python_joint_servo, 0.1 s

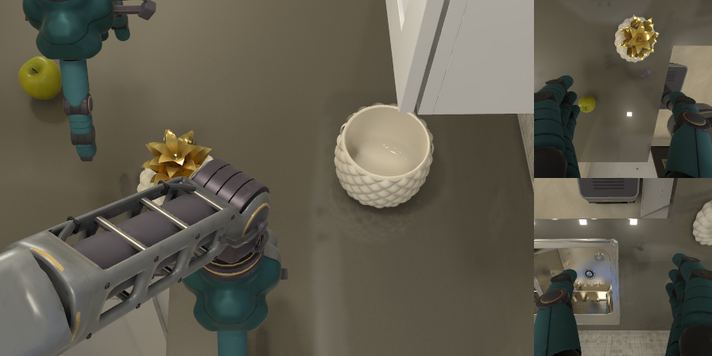R joints -19 51 12 95 -36 51 -36, 641 125 207, 0 0 -100, 0 100 0, 202, tips 0 -119 232, 37 116 235, 0 116 235, -37 116 235. L joints 22 7 -14 126 -24 38 73, 408 510 261, 0 0 -100, 0 -100 0, 202, tips 0 120 232, 37 -117 234, 0 -117 234, -37 -117 234. Torso joints 281. Camera 681 -280 1296, 1 51 -86, 100 -1 0
right.servo_j([-0.337, 0.887, 0.202, 1.654, -0.620, 0.883, -0.626])
right.gripper.move(0.202)
right.move_thumb(0.000, -0.119, 0.232)
right.move_index(0.037, 0.116, 0.235)
right.move_middle(0.000, 0.116, 0.235)
right.move_ring(-0.037, 0.116, 0.235)
left.servo_j([0.377, 0.121, -0.240, 2.197, -0.423, 0.662, 1.273])
left.gripper.move(0.202)
left.move_thumb(0.000, 0.120, 0.232)
left.move_index(0.037, -0.117, 0.234)
left.move_middle(0.000, -0.117, 0.234)
left.move_ring(-0.037, -0.117, 0.234)
torso.move(0.281)

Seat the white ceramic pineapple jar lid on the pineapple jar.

right.servo_j([-0.338, 0.888, 0.203, 1.652, -0.619, 0.886, -0.627])
left.servo_j([0.377, 0.122, -0.240, 2.195, -0.421, 0.664, 1.270])
left.move_thumb(0.000, 0.119, 0.232)
left.move_index(0.037, -0.116, 0.234)
left.move_middle(0.000, -0.116, 0.234)
left.move_ring(-0.037, -0.116, 0.234)
